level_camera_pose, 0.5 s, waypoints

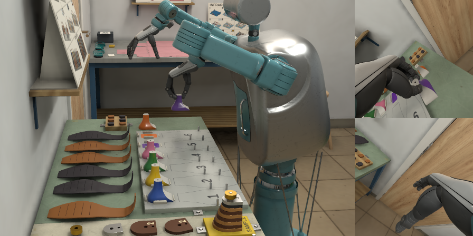R -138 392 1978, 0 100 0, -99 0 -12, 96, tips 15 -12 123, 24 105 124, 6 106 125. L 13 472 1652, 0 100 1, 100 0 5, 14, tips 15 -31 124, 24 -60 126, 6 -61 125. Base. Camera 602, 1 32 95, 100 -2 0
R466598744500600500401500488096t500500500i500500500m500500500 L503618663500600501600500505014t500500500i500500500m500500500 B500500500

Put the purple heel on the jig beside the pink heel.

Ri499500500 L488618631500600500600500503000t501489497i499506498m500504499
